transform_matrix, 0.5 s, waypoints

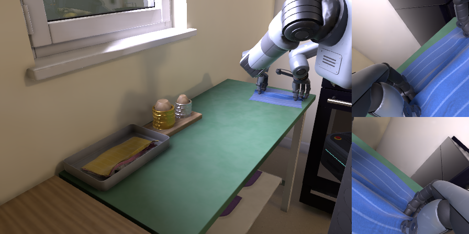R 567 -90 796, 3 -3 -100, 70 -71 4, 7, tips 20 41 123, 25 64 125, 6 65 124, -16 82 121. L 694 46 797, 0 0 -100, -64 77 0, 9, tips 20 -37 124, 25 -63 125, 6 -64 125, -16 -85 121. Base. Camera -682 654 1344, 90 -10 -43, -13 -99 -3
right matrix: 0.709 0.704 0.027 0.567 0.705 -0.709 -0.025 -0.090 0.002 0.037 -0.999 0.796; gripper: 0.007; thumb: 0.020 0.041 0.123; index: 0.025 0.064 0.125; middle: 0.006 0.065 0.124; ring: -0.016 0.082 0.121
left matrix: -0.771 -0.637 -0.004 0.694 -0.637 0.771 0.002 0.046 0.002 0.004 -1.000 0.797; gripper: 0.009; thumb: 0.020 -0.037 0.124; index: 0.025 -0.063 0.125; middle: 0.006 -0.064 0.125; ring: -0.016 -0.085 0.121
base: 0.000 0.000 0.000

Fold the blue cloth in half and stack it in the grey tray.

right matrix: 0.709 0.705 0.022 0.567 0.705 -0.709 -0.027 -0.091 -0.004 0.035 -0.999 0.793; gripper: 0.000; thumb: 0.017 0.044 0.123; index: 0.024 0.053 0.124; middle: 0.006 0.056 0.125; ring: -0.015 0.072 0.121
left matrix: -0.774 -0.633 -0.007 0.693 -0.633 0.774 -0.005 0.047 0.008 0.001 -1.000 0.793; gripper: 0.000; thumb: 0.017 -0.044 0.124; index: 0.024 -0.057 0.125; middle: 0.006 -0.054 0.125; ring: -0.016 -0.075 0.121
